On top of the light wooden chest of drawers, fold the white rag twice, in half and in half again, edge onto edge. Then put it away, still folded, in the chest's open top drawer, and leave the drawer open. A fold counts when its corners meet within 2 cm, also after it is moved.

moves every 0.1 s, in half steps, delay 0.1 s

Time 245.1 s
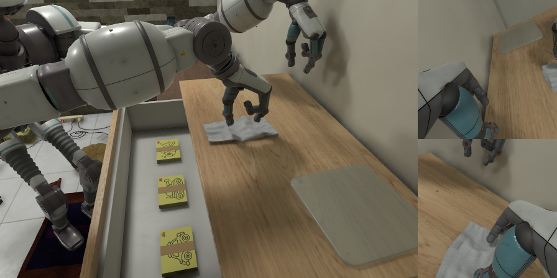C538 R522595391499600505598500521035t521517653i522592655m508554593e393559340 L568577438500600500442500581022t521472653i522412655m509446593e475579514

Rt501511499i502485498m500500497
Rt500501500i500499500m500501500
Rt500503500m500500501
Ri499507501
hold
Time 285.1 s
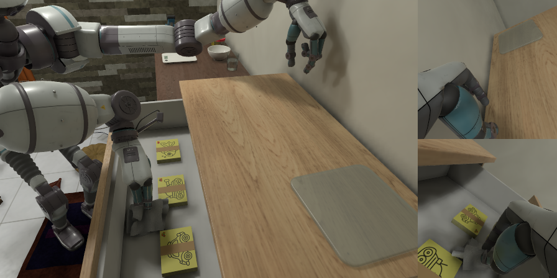C538 R456637353505599484529483406000t520548652i525567654m509556578e364551314 L568577438500600500442500581022t521472653i522412655m509446593e475579514

R495526525488504497500
R497520517
R497514512496502500500
hold
hold
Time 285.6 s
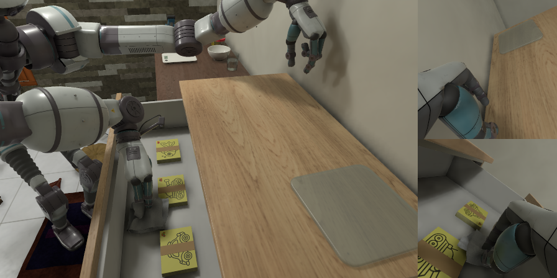C538 R455642358507597475526474407000t520548652i525567654m509556578e372554320 L568577438500600500442500581022t521472653i522412655m509446593e475579514

hold
hold
R500502504
R499504506
R498504508
R498502508
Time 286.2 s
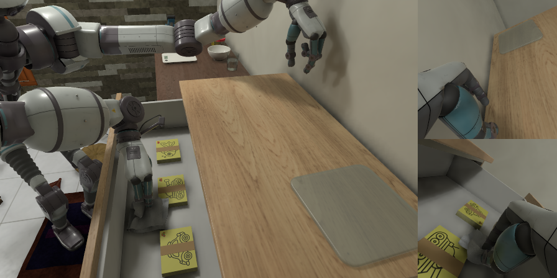C538 R455643359507597475526474407000t520548652i525567654m509556578e373554320 L568577438500600500442500581022t521472653i522412655m509446593e475580514

hold
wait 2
Rt506533485i506469484
Rt504523490i504478489m500499503
Rt502504498i500497498m500499507
Rt501490501i498511501m500497510
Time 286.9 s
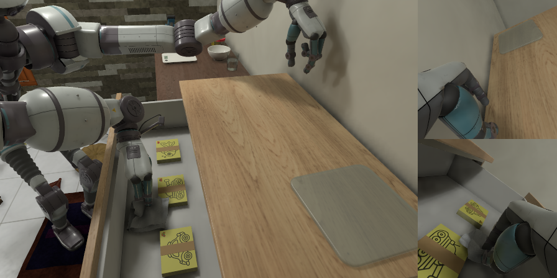C538 R455643359507597475526474407000t520548652i525567654m509555582e373555320 L568577438500600500442500581022t521472653i522412655m509446593e475580514

Rt501488501i498513501m499500510
Rt501488502i498513502
Rt500495501i499505501m500500503
Rm500500502
hold
Rt500497500i500503500
Rt500493500i499506500
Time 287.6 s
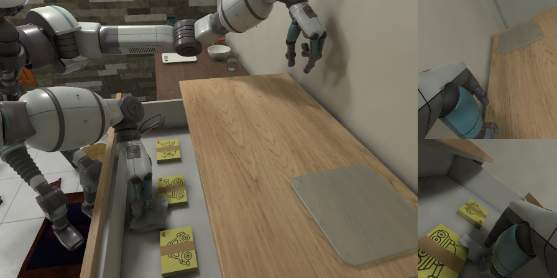C538 R455643359507597475526474407011t521536653i523581655m508554593e373555320 L568577438500600500442500581022t521472653i522412655m509446593e475580514

R500498500i499506500
hold
R500498500
hold
hold
Ri500501499
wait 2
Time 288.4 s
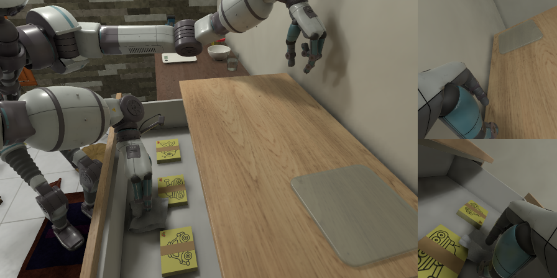C538 R455643359507597475526474407021t521529653i522587655m508554593e373554320 L568577438500600500442500581022t521472653i522412655m509446593e475580514

R499494502
R500484504
R498472508e497480501
R496462511502500501500e495472504
R498450515503500502500e495458509
